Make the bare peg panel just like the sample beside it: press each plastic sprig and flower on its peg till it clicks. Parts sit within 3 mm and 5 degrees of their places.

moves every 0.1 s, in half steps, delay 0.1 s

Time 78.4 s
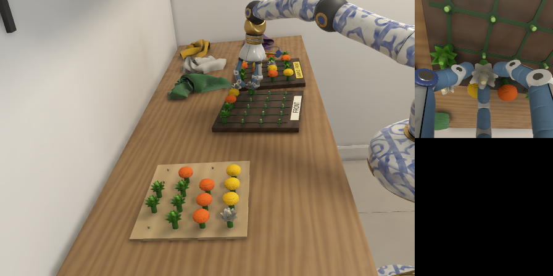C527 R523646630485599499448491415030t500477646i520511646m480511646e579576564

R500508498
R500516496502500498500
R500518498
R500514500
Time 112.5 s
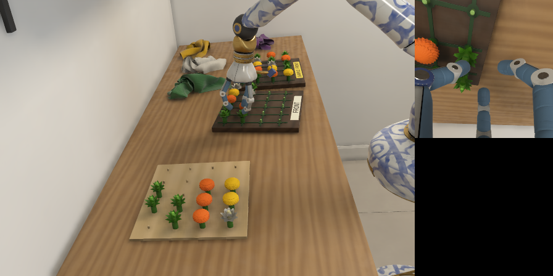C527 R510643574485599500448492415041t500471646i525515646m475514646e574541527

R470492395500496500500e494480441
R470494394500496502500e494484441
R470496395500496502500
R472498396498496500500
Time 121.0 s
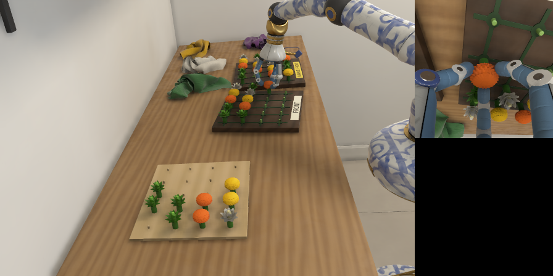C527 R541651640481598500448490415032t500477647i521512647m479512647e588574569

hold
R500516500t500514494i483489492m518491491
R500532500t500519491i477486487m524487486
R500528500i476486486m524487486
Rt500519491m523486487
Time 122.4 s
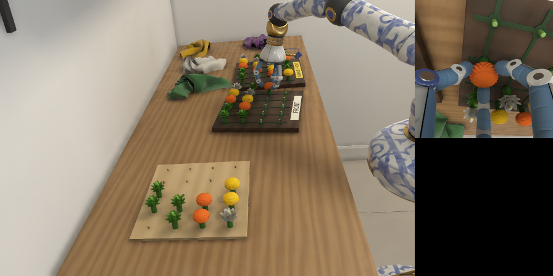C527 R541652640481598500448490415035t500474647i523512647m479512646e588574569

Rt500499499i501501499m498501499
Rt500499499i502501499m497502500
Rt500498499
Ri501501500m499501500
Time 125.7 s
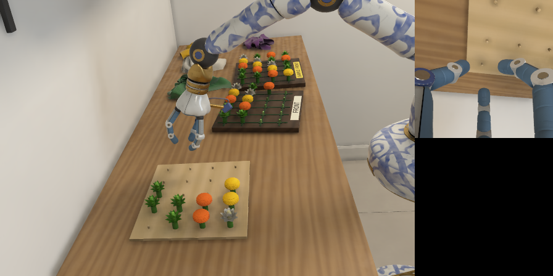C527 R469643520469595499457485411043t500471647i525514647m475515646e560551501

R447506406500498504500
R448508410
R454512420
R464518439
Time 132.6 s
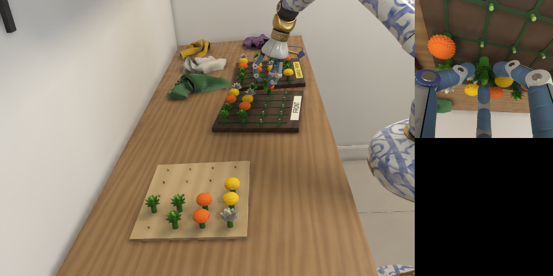C527 R538644626467594502450485414029t500478646i520511646m480512646e591551558

hold
hold
R498498498
hold
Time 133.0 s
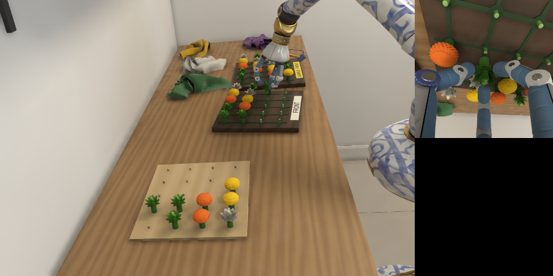C527 R538646626467594503450485415029t500478646i520511646m480512646e591552558

hold
hold
R500500498i486491493m514492494
hold
hold
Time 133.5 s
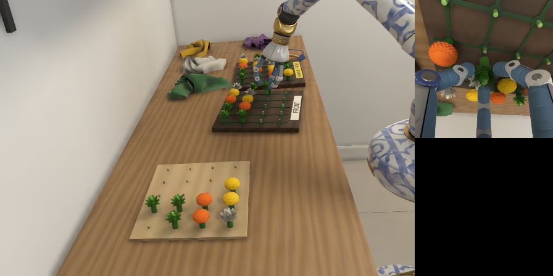C527 R538646626467594503450485415029t500478646i519511646m480512646e591551558

hold
R502508498
R502516498
R502518498
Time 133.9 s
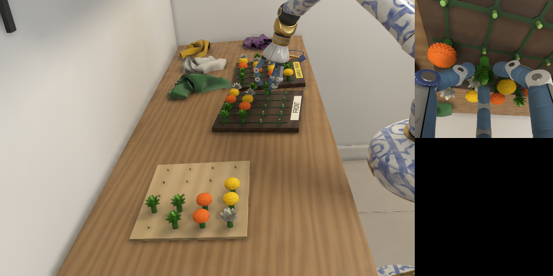C527 R538647626467594503450485415029t500478646i519511646m480512646e591552558

R500516500
R500514500
R500512500
R500508500
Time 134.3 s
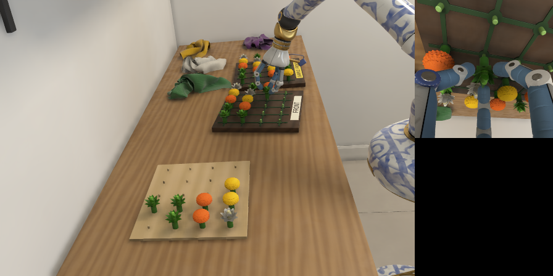C527 R539651626467594503450485415029t500478646i519511646m480512646e591553559

R500504500
hold
R500500500498500500500
hold
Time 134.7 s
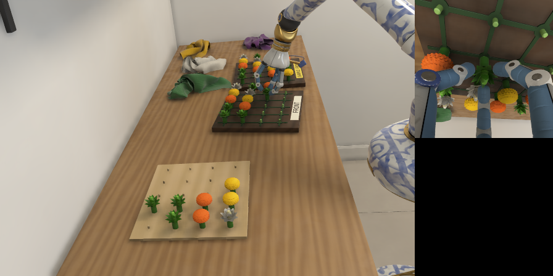C527 R539651626467594502450485415029t500478646i519511646m480512646e591554559

hold
R500516498t500514494i483489491m516490491
R500530498t500518492i478486487m521487488
R500528500t500519491i477486486m522487487
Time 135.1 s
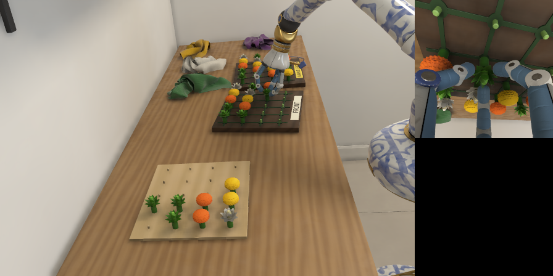C527 R539653626467594503450485415029t500479646i519511646m479511645e591554560

Ri477487487m523487487
R498508498
R498494498i478486487
R498492498
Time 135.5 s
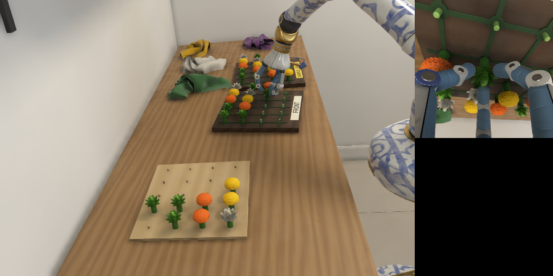C527 R539652626467594502450485415028t500479646i519511646m480511645e591554560

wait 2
R500494498t500510496i488493494m512494495
Rt500501500i499500500m500500501
Rt500499500i501501500m499501500
Rt500499500i501501500m499501500
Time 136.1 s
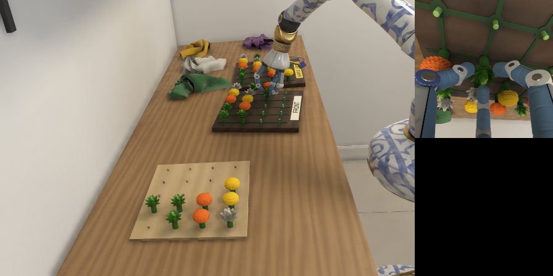C527 R539652626467594502450485415031t500477647i520511646m479511646e591554560

Rt500499499i501501499m498501499
Rt500499499i502501500m497502500
Rt500497499i503502500
Rm499500500
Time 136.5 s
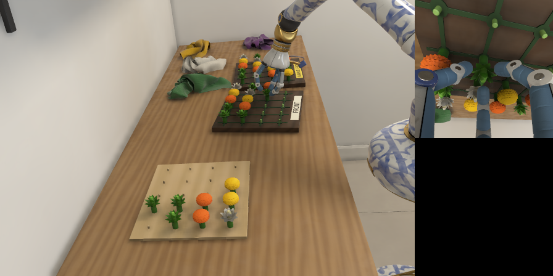C527 R539652626467594502450485415035t500474646i521513646m477512646e591554560

Ri502501500m500501500
Rt500498500i502501500m499501500
R500490498
R498476496m499501501
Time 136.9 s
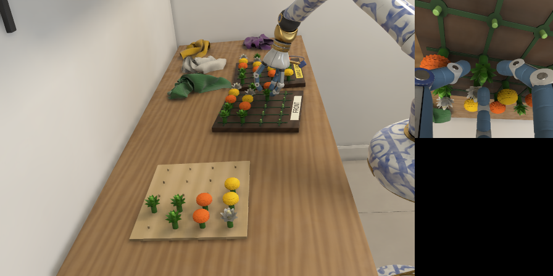C527 R539651625467594502450484415041t500471646i524514646m476514646e591553560

R496466478m499501501
R488464449e495456458
R480470420i501500500
R475480402500498498500
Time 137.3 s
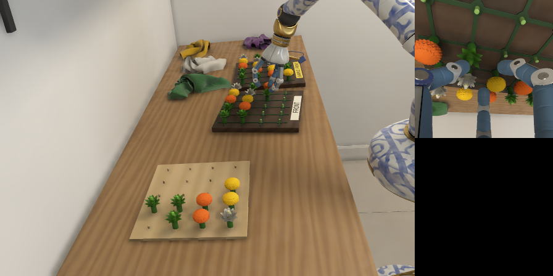C527 R536644616467594502450485415042t500471646i525514646m475514647e591545552

R474490394
R474494390498498496500
R474496390
R474496392498498496500
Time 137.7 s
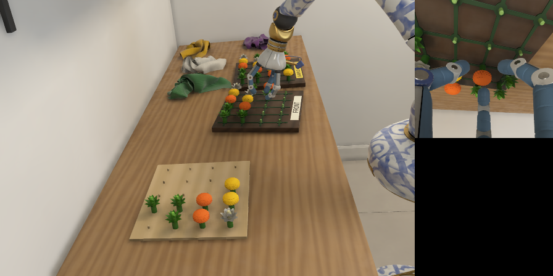C527 R531643593469595502451486414042t500471646i525514646m475514647e590535539

R474496392498498496500
R474496392498498496500
R474496392498498496500e490480439
R474496392498496496500
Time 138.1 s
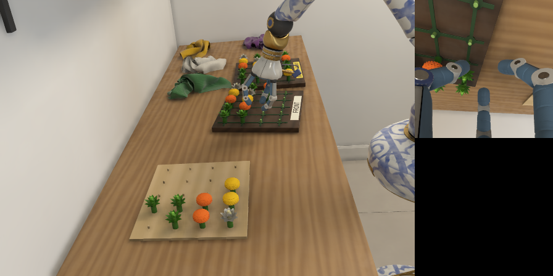C527 R525642570471596502451487414042t500471646i525514646m475514647e589530526

R472498390498496496500
R474500392498498496500
R474500392498498496500
R474500392498496494500
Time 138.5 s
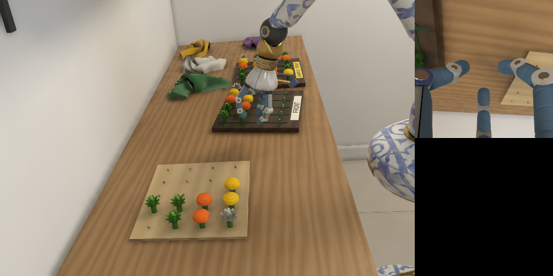C527 R519642544474597500453488413042t500471646i525514646m475514647e588527515

R474500392
R474500392500498496500
R474500390500498496500
R474502390498498496500e486506445
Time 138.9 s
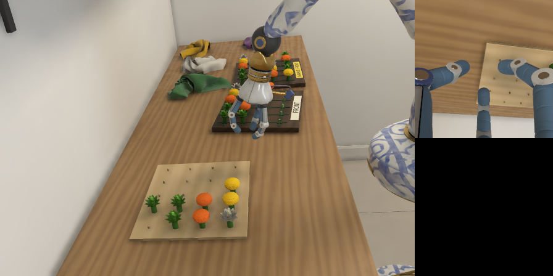C527 R514642524477597500454489412042t500471646i525514646m475514647e586527504

R474504392498498496500
R474504392498496496500
R474504392
R474504392500498498500
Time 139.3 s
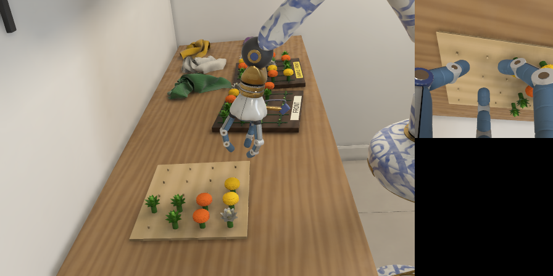C527 R507643498480598499455490411042t500471646i525514646m475514647e583529493

R474504392500498498500
R474504392498498498500
R474506392498498498500
R474506392e484528443
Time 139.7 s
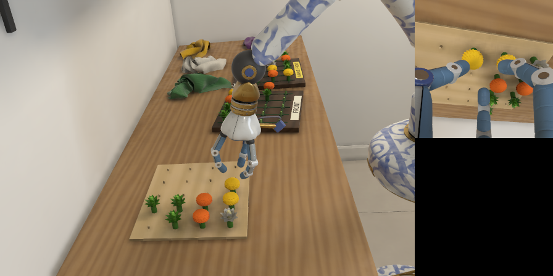C527 R502644475482598499456491411042t500471646i525514646m475514647e579533482

R476508396e486530443
R481512408498498500500e485532453
R485518431e485528465
R489520457e486522477
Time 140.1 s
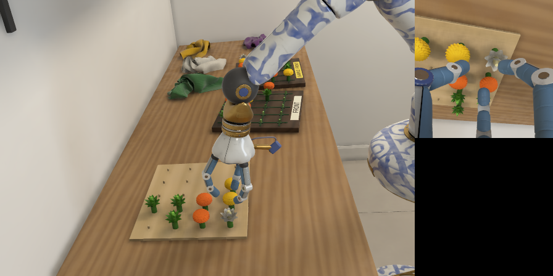C527 R498647458483598498457491410042t500471646i525514646m475514647e576540471

R494516477500500500500e491514489
R499508492e496506498
hold
hold
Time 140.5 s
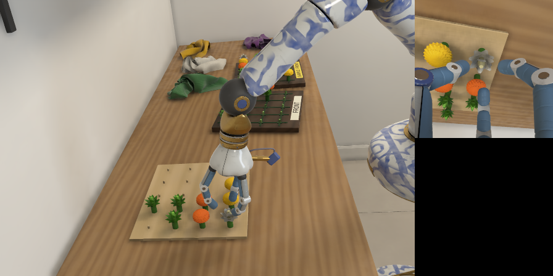C527 R497649456483598499457491410042t500471646i525514646m475514647e575542470

hold
hold
R502508504
R502518506
R502526506
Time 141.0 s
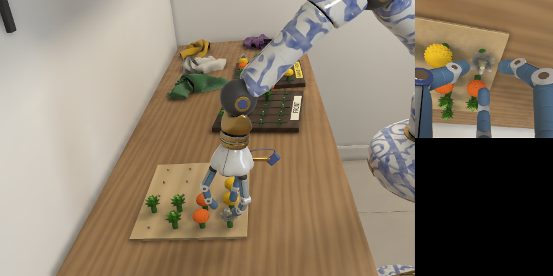C527 R497651457482598499457491410042t500471646i525514646m475514647e574542470

R502530502
R502526500
R500516500
R500506502
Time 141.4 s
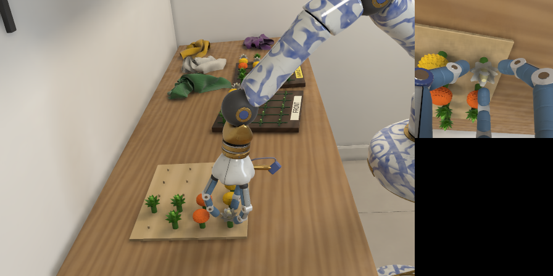C527 R498656457483598499457491410042t500471646i525514646m475514647e573544470

hold
R500500500
Rt500502500i498499500m502499500
Rt500504500i496498500m504498500
Rm504498500
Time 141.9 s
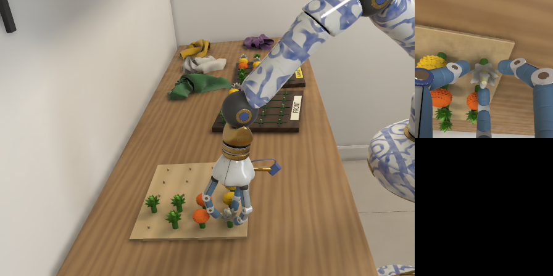C527 R498656457482598499457491410037t500473646i523513646m477513647e572545470

Rt500504500i496498500m504498500
Rt500504500i496498500m504498500
Ri501500500m501500500
Rt500505498i492495497m509495496
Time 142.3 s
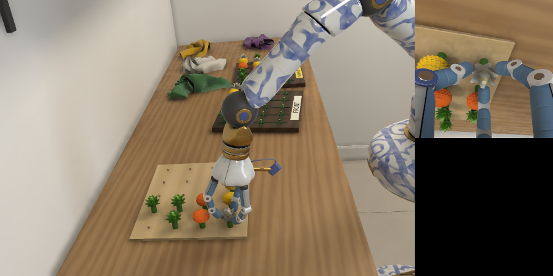C527 R498656457482598499457491410034t500476647i522513647m479513647e572544470

Rt500512494i483490491m518489490
Rt500518491i475486485m524485485
R500490500i476487487m523487487
R500478500i477487487
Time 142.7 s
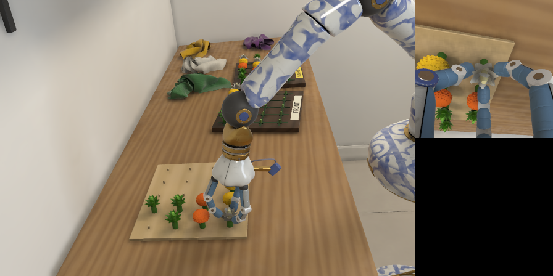C527 R498655457482598499457491410030t500477645i520511646m480511646e573544470

R502466502
R504458506
R508448529
R512444557
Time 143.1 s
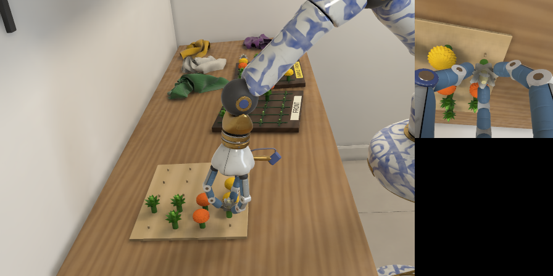C527 R498647459482598498457491410030t500477645i520511646m480511646e576539472

R518456584
R523474600500502498500
R524486608e519472545
R524490610500502498500
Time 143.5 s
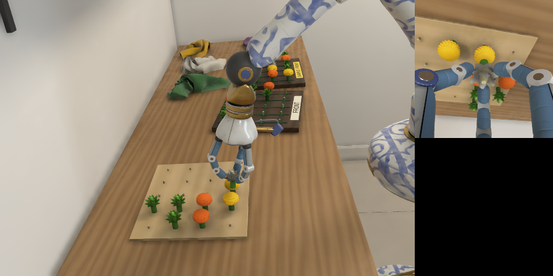C527 R503640479482598498456491411030t500477645i520511646m480511646e581532483

R526492608
R526492608500502498500
R524494610
R524494610502504500500
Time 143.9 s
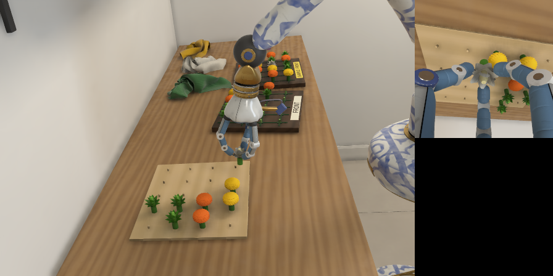C527 R508639502483599498455490411030t500477645i520511646m480511646e584528493

R524494610
R526494608500502498500
R526496608500502496500
R524498608500504498500e499502536
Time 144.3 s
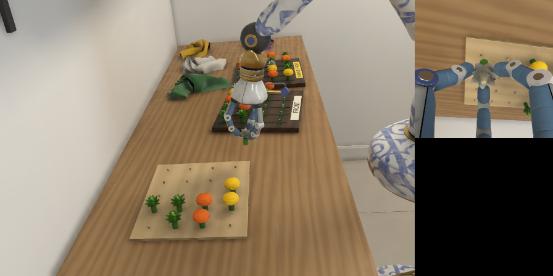C527 R514637525484599499453491412030t500477645i520511645m480511646e586527503

R524498608
R524498610
R526498610502502498500
R526500610502504498500
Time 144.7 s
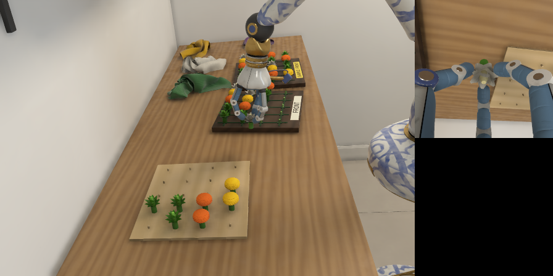C527 R519637548484599499452491413030t500477645i520511645m480511646e585528512

R524500610
R524500610500502500500
R526500608500504500500
R526502608
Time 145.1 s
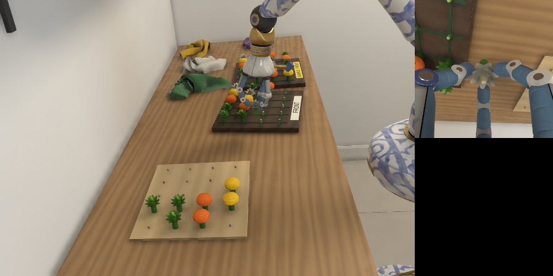C527 R525637574485599499449491414030t500477645i520511645m480511646e584532524

R526504608e488530551
R526504610502502500500
R524504608
R524508606502502500500
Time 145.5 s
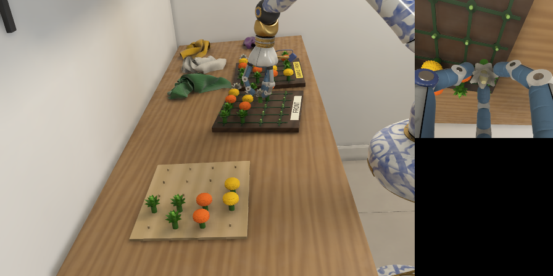C527 R530638595485599499448492415030t500477645i520511645m480511646e582539536

R523522594
R519532576
R511534547
R504530522
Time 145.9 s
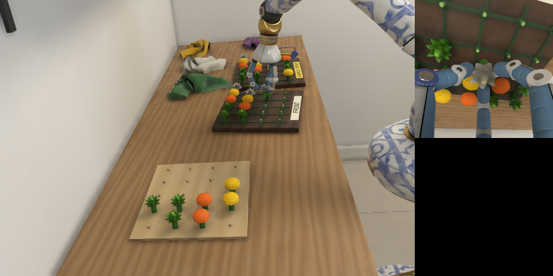C527 R534645611485599499448492415030t500477645i520511645m480511646e581548547

R500518506
hold
hold
hold
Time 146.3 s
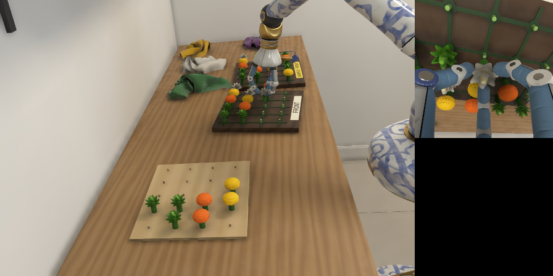C527 R534646612485599500448492415030t500477645i520511645m480511646e581550548

R502506498500500498500
R502512496i478487488m522489489
R502516498
R500514500
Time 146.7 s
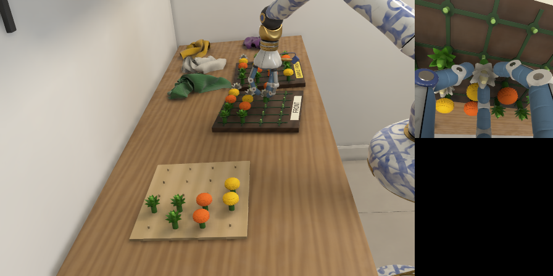C527 R535648611486599500448493415030t500477645i520511646m480511646e580550548

R500516500
R500518500
R502526500
R502530498
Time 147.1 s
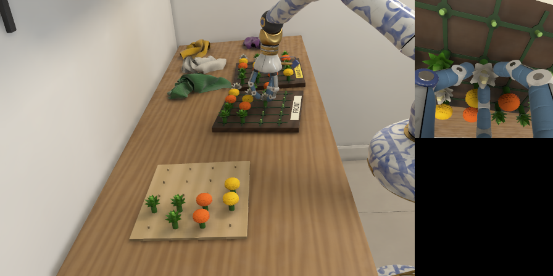C527 R535653611486599500448492415030t500477645i520512646m480511646e580552549

R500524498
R500522498t500516493m523487487
R500506498
R502492498
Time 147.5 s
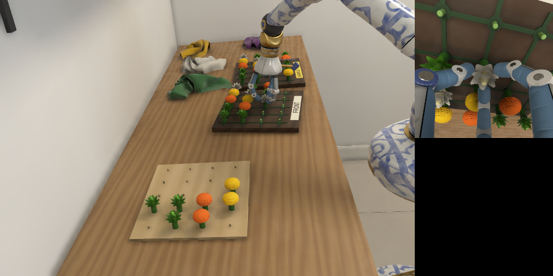C527 R535653611486599500448493415030t500477645i520512645m480511646e580552549

R502490498
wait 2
Rt500509497i488494495m512493495
Rt500501500i499500500m501500500
Rt500499500i501500500m499500500
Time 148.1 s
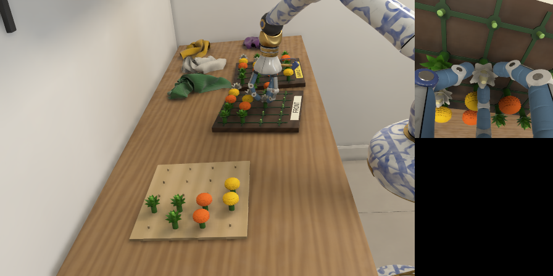C527 R535652611486599500448493415031t500476646i520512646m479511647e580552549

Rt500499499i501501499m499501499
Rt500498499i502501499m499501499
Rt500498500
Ri502501500m499501500
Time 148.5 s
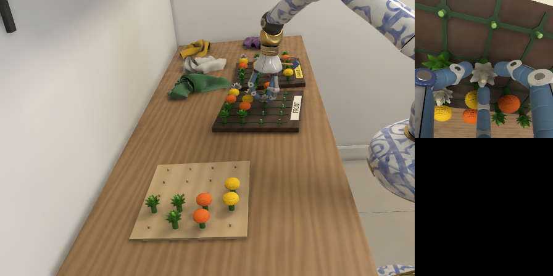C527 R535652611486599500448493415037t500473646i522513646m477513646e580551549

hold
R498492498i502501500m499501500
R498476496t500499500m498501500
R495464480t500498501i502501501
R488462451
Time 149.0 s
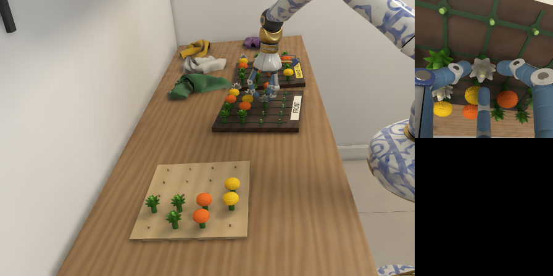C527 R534648609486599500448493415040t500472646i524514646m475514646e581549547

R478468420e496456442
R473478402t500499500e497456434
R472486394500498500500e499460436
R472492394498496500500e502464440
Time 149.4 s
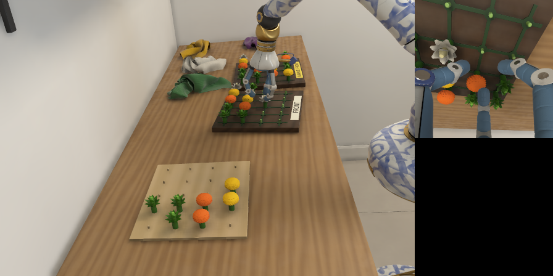C527 R529643590485599501448493415042t500471647i525515647m475514646e581539534

R472494392498496500500e502468442
R472494392e504472442
R472496392500498502500e504476444
R470498392498496502500
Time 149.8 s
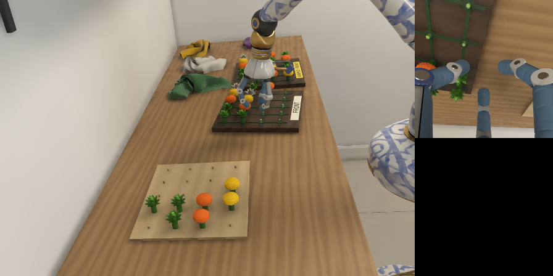C527 R523641568484599500450492414042t500471647i525515647m475514646e582533521

R470498392498496500500
R472498392498496500500
R472500392500496502500
R472502392500496502500
